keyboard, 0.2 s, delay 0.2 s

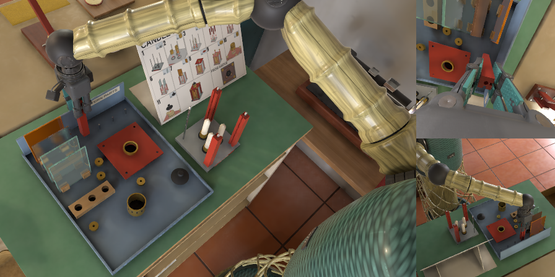R -222 882 605, -1 100 1, -68 -1 73, 22. Base. Camera 1056, 14 85 51, 99 -17 0

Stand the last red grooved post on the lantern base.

> r1 x9
